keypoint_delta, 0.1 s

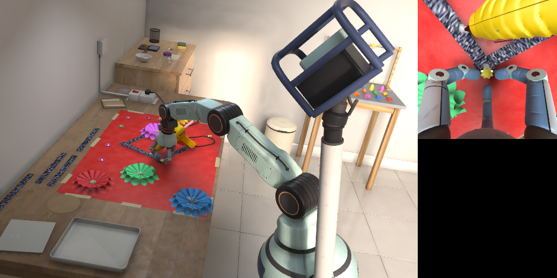R -86 952 1619, -4 100 8, 99 5 -10, 30, tips 0 -23 132, 20 12 133, -20 12 133. Base. Camera 1722, 6 45 89, 99 -13 0

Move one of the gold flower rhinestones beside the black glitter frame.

R508498484t500500500i500500500m500500500 B500500500
